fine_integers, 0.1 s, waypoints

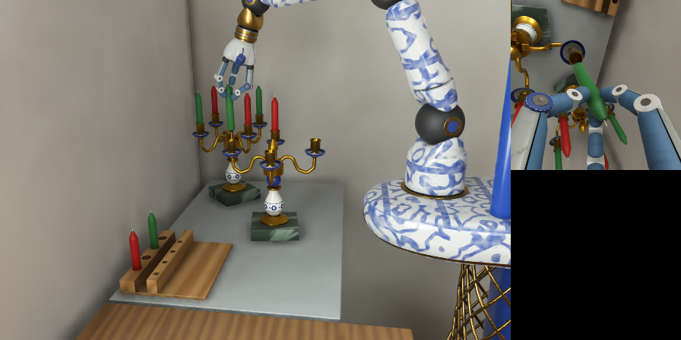R 596 -55 1207, 34 -6 -94, 90 -27 34, 16, tips 0 -16 145, 12 7 146, -16 9 146. Base. Camera 258 1178 1395, 21 -93 -30, -98 -21 -3
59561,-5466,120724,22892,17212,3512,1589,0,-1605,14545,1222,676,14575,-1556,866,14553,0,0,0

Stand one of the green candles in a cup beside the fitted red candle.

60066,-5105,117901,23199,17403,3326,183,0,-370,13946,-565,-158,13570,246,-46,13552,-2,-11,-6
